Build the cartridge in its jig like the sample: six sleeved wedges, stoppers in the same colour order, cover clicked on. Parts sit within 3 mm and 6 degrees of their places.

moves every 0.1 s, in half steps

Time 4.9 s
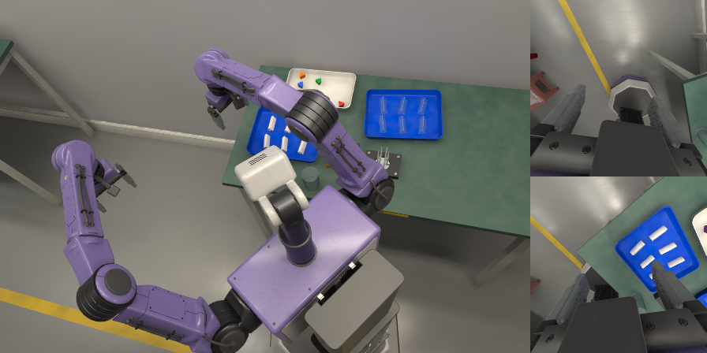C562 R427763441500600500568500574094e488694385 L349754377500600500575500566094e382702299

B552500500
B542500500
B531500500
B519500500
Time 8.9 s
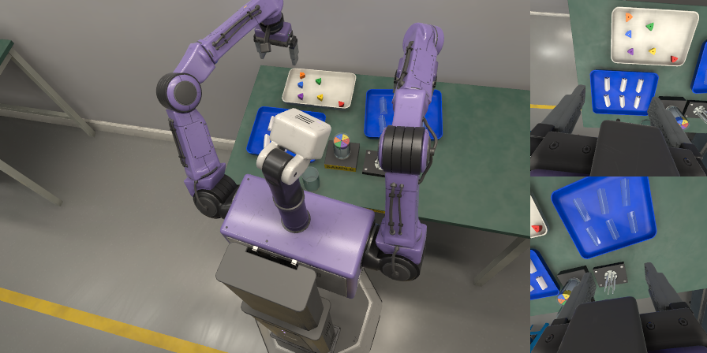C562 R557764438500600500596500472058e534694358 L466754479500600500592500462094e411702416

R469576529500484500471e516518531
R461602541500480500500
R454618546500476500500
R451624548500476500500e513546563
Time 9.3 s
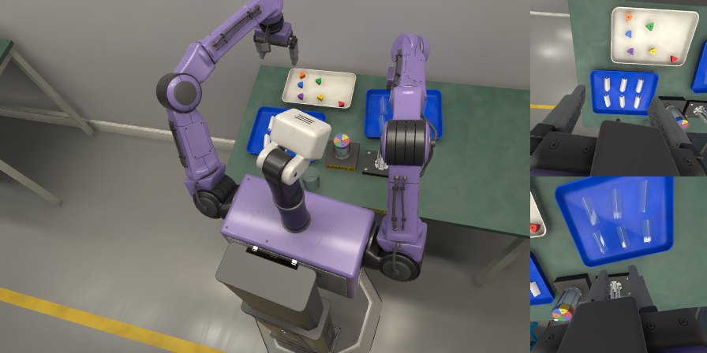C562 R552779443500600499598500482029e536699365 L466754479500600500592500462094e411702416

R451626548503476500500e515552565
R454622546503476500500e511556563
R464608535503482500500e510552553
R476584524503488500500e515542539
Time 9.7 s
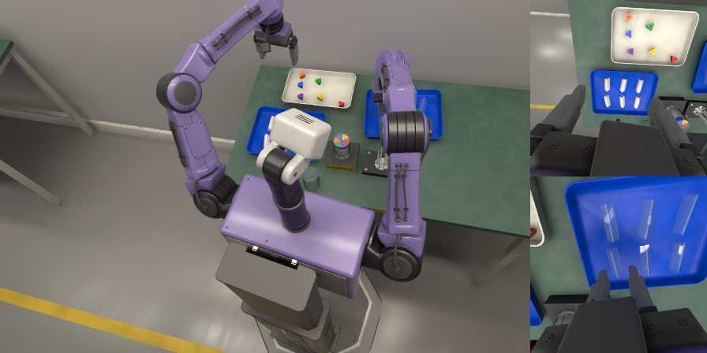C562 R544799451500600500600500496029e538708376 L466754479500600500592500462094e411702416

R486552511500494500500e514526522
hold
R498506501
hold
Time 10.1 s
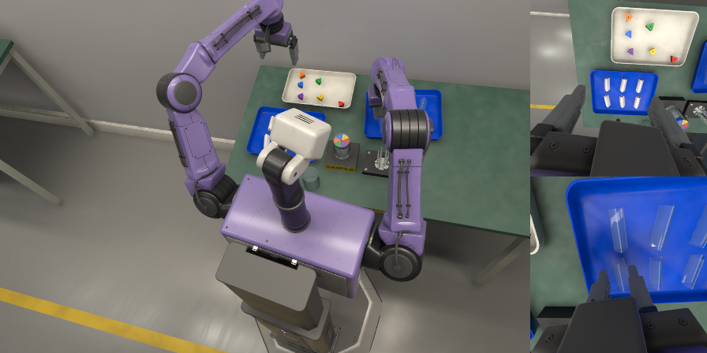C562 R542806453500600499600500498029e540711379 L466754479500600500592500462094e411702416

hold
R502518499
R502536499503500500500
R502546499
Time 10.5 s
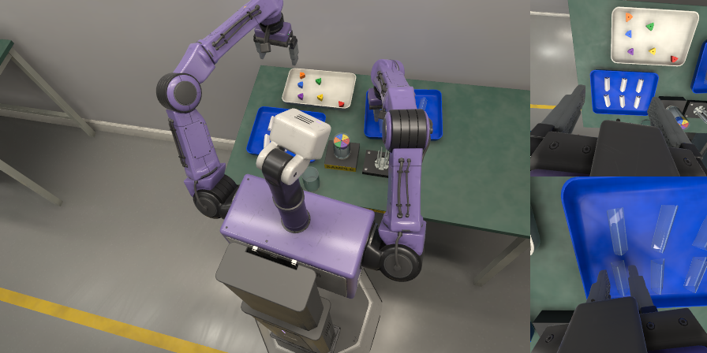C562 R542810452500600500600500498029e540712380 L466754479500600500592500462094e411702416

R500542500
R500526500500500500500
hold
hold
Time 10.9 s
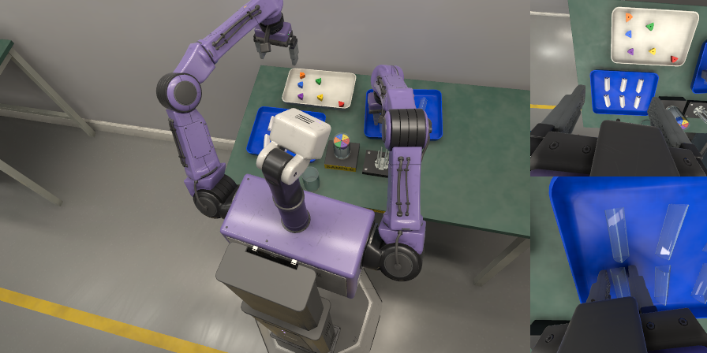C562 R542814452500600500600500498029e540714381 L466754479500600500592500462094e411702416

hold
R500500500500500500487
hold
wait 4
R500468500 L500500500500500500460
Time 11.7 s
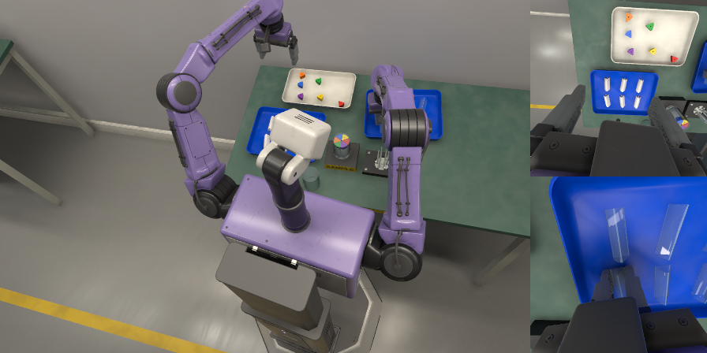C562 R542814452500600500600500498021e540714381 L466754479500600500592500462094e411702416

R497440500502508503500 L500500500500500500460
R484422499504536515500 L500500500500500500460
R470426498505570529500 L499498498500500500478
R460440498502596542500
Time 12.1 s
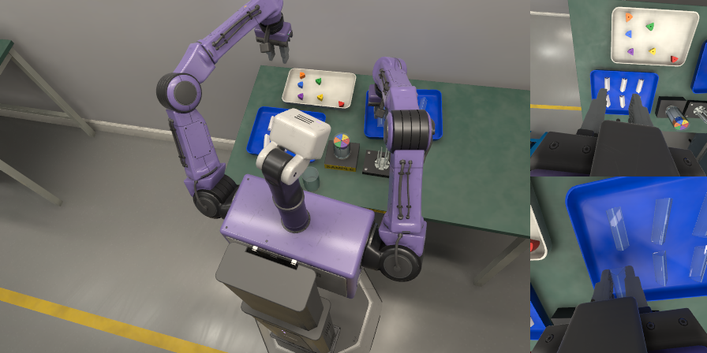C562 R540803452493600503598507481021e541709377 L466754479500600500592500462034e411702416

R456454499498610550500 L506500498499500498500
R454462500490616553500 L529502485495500486500
R453464501484616558500 L559506469489500473500
R452464500477612561500 L595514449482500453500
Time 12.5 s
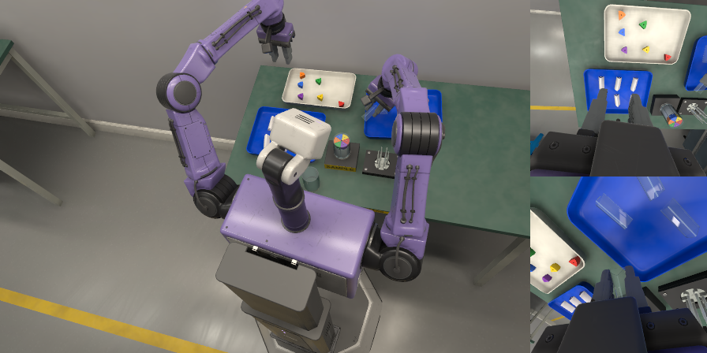C562 R533796452469594512560529425021e544704372 L470754477506600498592493462034e410702416

R452464500469608565500 L621522437475500441500
R453462498462604568500 L636536430471500434500e465538533
R454462500457598569500 L636548430471498434500e463548541
R462466499458582560500 L628562433474498437500
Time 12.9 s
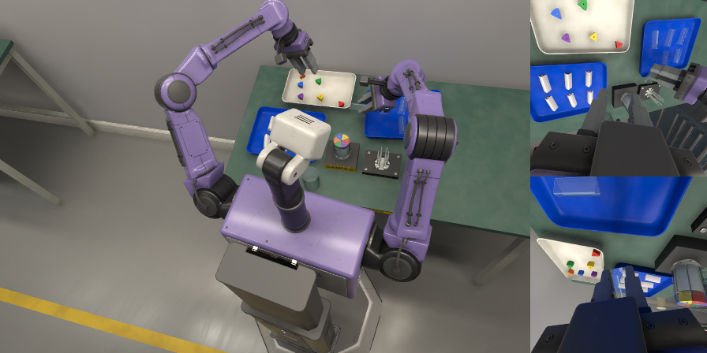C562 R524790452445581522493521403021e550703368 L491760466540590483583457466034e406707421

R469474499465564550500 L618570436477498442500
R482484499476538531500 L602574446483500455500
R490492500 L590574456488500469500
L571566468
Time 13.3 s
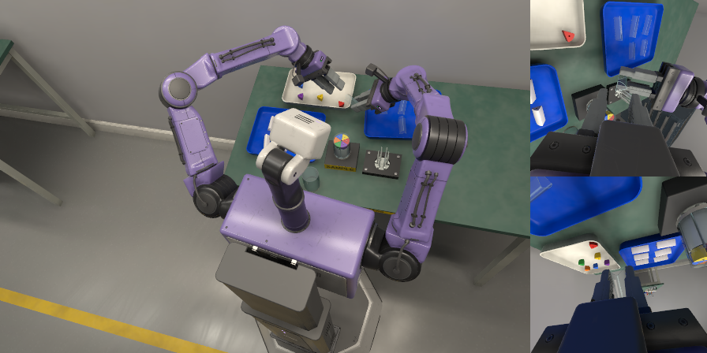C562 R520786452435571527462501407021e553702366 L509771457563573474568432472034e405716428

L554554476
L532532485
R500500497500500500500
L503504498
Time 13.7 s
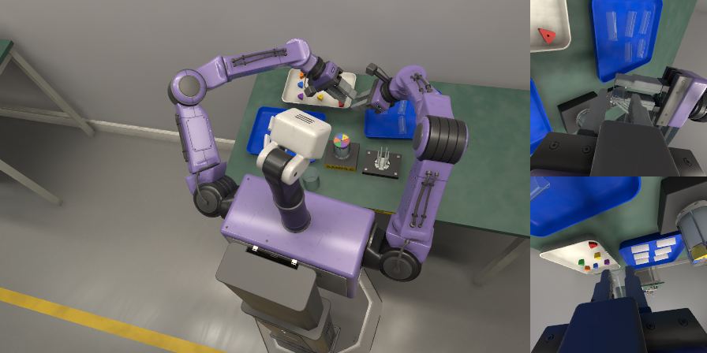C562 R520786452435571527462500407021e554702366 L516778454565571473566430473034e409718430

R500500500
hold
hold
L500500500500500500481
hold
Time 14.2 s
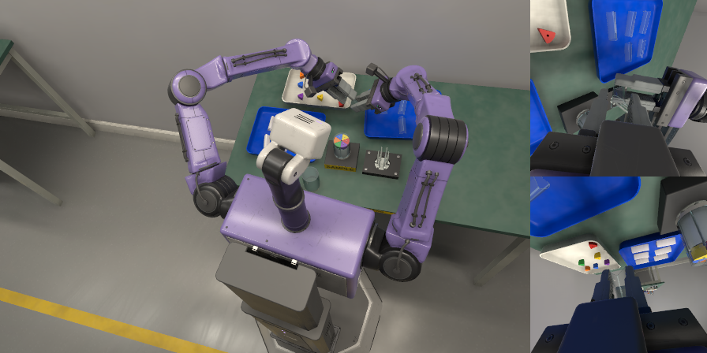C562 R520786452435571527462500408021e554703366 L516779453565571473566430473018e409718430

hold
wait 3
R500500500500500500513
hold
hold
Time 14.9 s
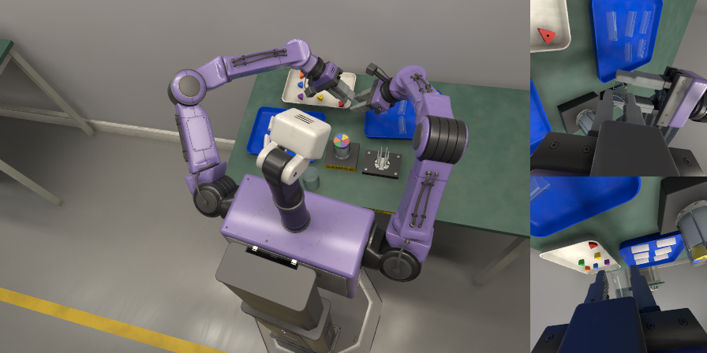C562 R520786452435571527462500408034e554703366 L516779454565571473566430473018e409718431

hold
R506490495 L502504499508508501500
R520476490 L500510497522522506500
R536464485510490497500 L502522496543542513500
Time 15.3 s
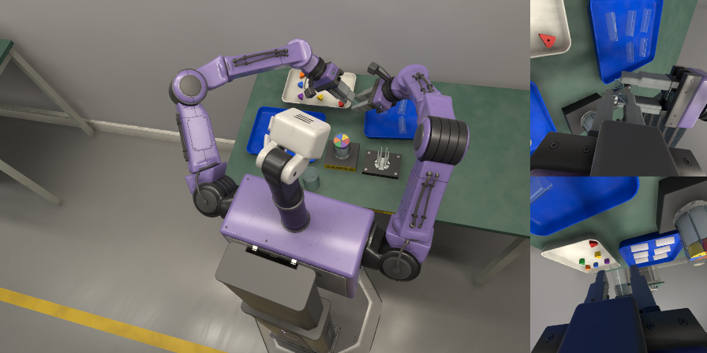C562 R522784452435571527462500408034e554702365 L516780453562574474565433464018e410718430

R548460480525472490500 L504530495562562518500
R551464478543454484500 L506538495571580523500
R550472479556440477500e535494467 L506540495572592528500
R544478481563432474500 L505542496566598530500
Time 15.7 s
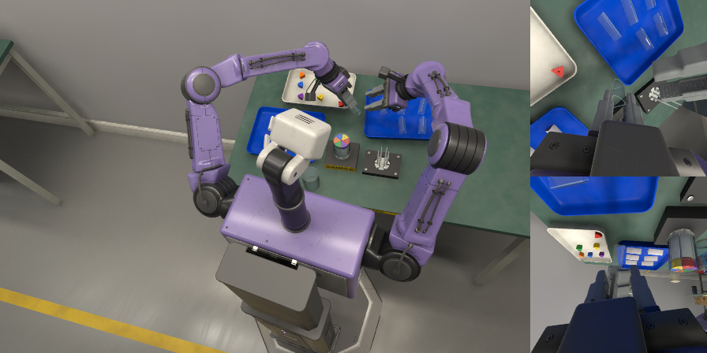C562 R530778448435571527489527404034e560700360 L517786452541590483542465416018e419715429

R541482484566428471500 L503540498559600533500e574502498
R539484482566428471500 L503538498550600535500e574510498
R539484482566428471500 L503538498541598537500e576514497
R539484482565428473500 L503544498533588535500e572518498
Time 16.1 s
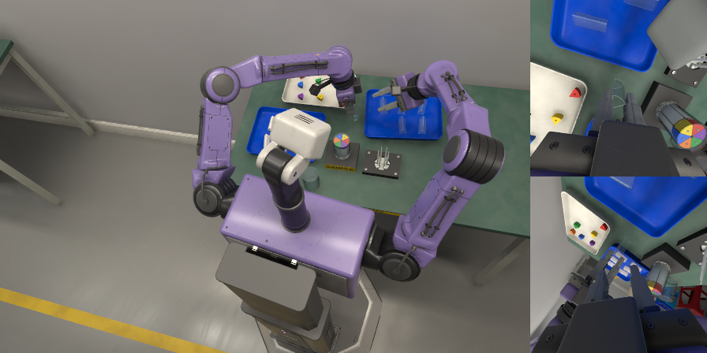C562 R537775445435571527533559426034e567701355 L518793452514599494490496401018e432716429

R539484482565428473500 L502554496523574530500e561524501
R535486486558436477500 L500558497516552523500e546526504
R529488488548448480500 L500554500
R519492492533464487500 L500538500
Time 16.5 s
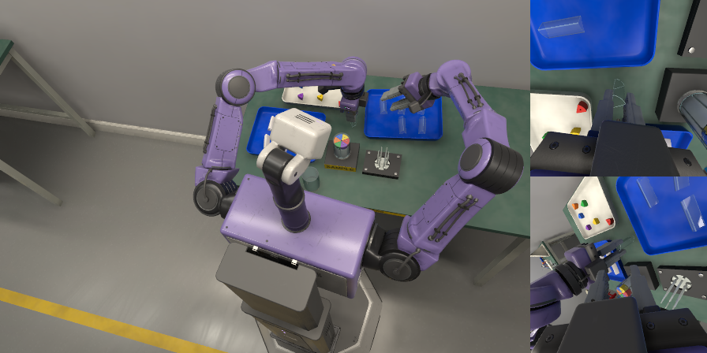C562 R543773442435571527562571466034e574703350 L518802452501600501462501407018e441720429

hold
R502498499508492497500 L499508498500500500500
hold
hold
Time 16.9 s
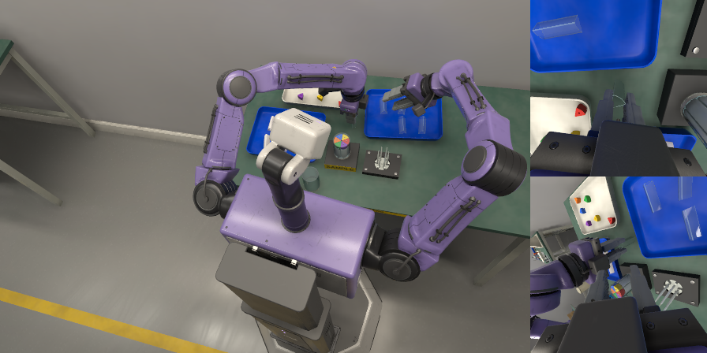C562 R544773442435571527565571474034e576704349 L518803452501600501462502408018e442721430

R500500500
L500502500500500500511
hold
hold
hold
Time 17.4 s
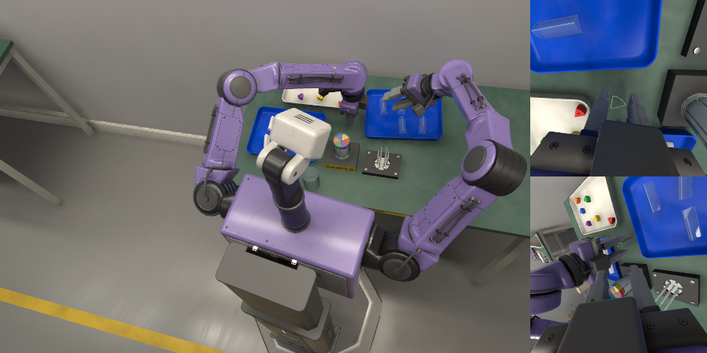C562 R544773442435571527565571473034e575704349 L518804452501600501462501408029e442721430

L498494501500502500500
L494470499500506500500
L486444501500518500500
L460440503500548500500
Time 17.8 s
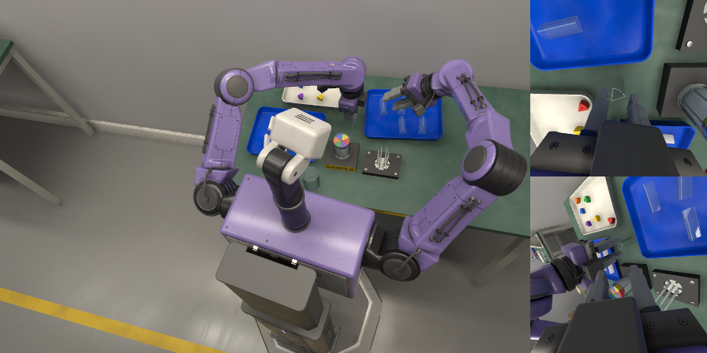C562 R544773442435571527565571473034e575704349 L517798452501600501456502410029e440719429

L432454507498580501500
L412474507498604501500e400516527
L405488508498614501500e392530531
L403504509500618503500e394542529
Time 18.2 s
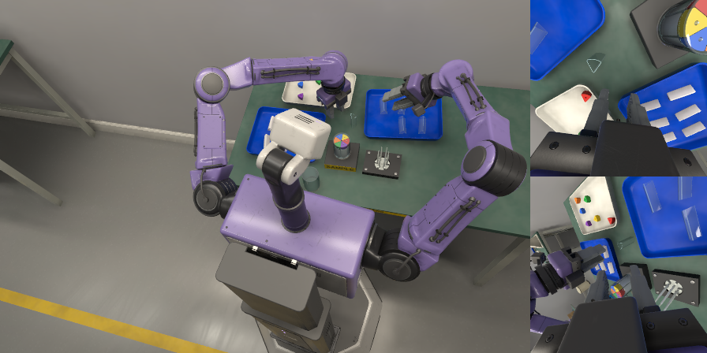C562 R544773442435571527565571473034e575704349 L505794453501600501418501443029e425720433

L403520509500618503500
L405536508500616503500
L411548509498610501500
L426556506498590501500
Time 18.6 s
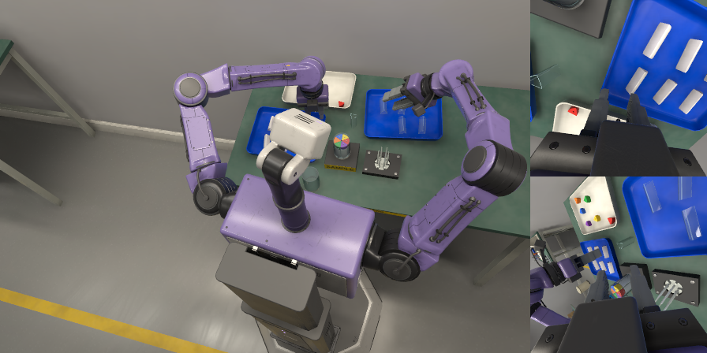C562 R544773442435571527565571473034e575704349 L489799455500600500400500507029e408729436

L445556505498566501500e448552508
L470540500500538500500e471536505
L487520500e487520503
hold
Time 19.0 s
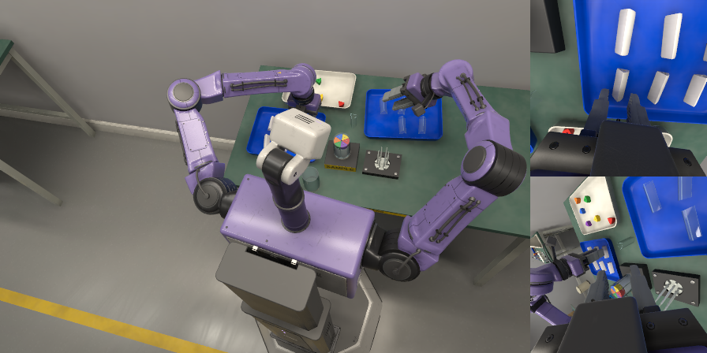C562 R544773442435571527565571473034e575704349 L481806455500600500407500536029e401736437

hold
hold
L501516502
L500532503
L500542503
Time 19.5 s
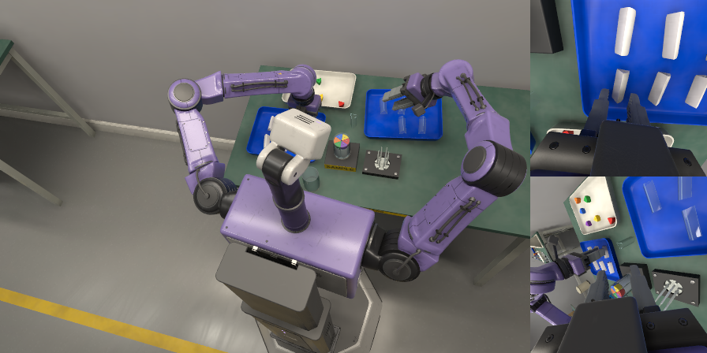C562 R544773442435571527565571473034e575704349 L482808455500600500407500536029e401737438

L500538500
L500526500
hold
hold
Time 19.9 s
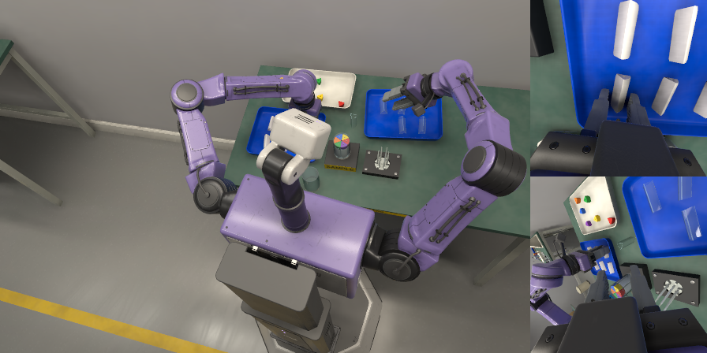C562 R544773442435571527565571473034e575704349 L481813455500600500407500536029e402739438

hold
L500498500500500500482
hold
hold
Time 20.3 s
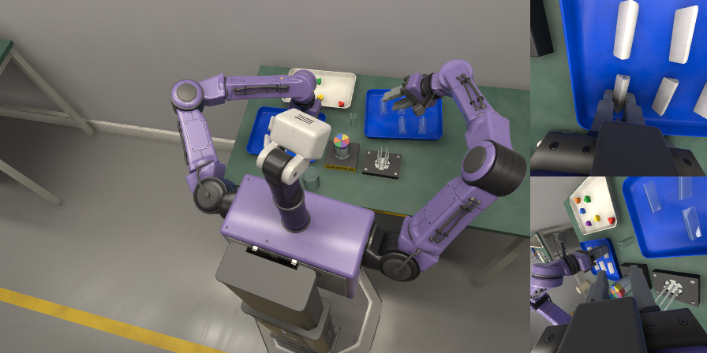C562 R544773442435571527565571473034e575704349 L481813456500600500407500536017e402739438

hold
hold
hold
hold
L500474500
